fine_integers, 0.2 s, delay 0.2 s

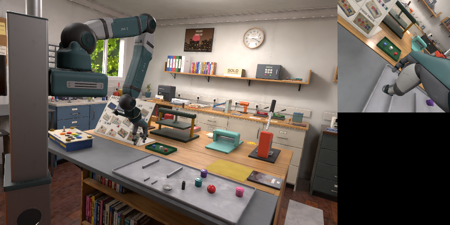R 392 122 110, 0 0 -100, 96 30 0, 29, tips 15 17 125, 15 77 126, 6 44 75. Base. Camera -138 -836 452, 58 80 -16, 82 -57 9
39163,12186,11023,-18611,-25236,-27,2883,1539,1669,12468,1544,7730,12575,607,4374,7477,0,0,0

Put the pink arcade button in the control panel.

43219,2315,10740,-21942,-22479,-23,2911,1501,1625,12463,1545,7716,12577,623,4358,7513,-2,1,1
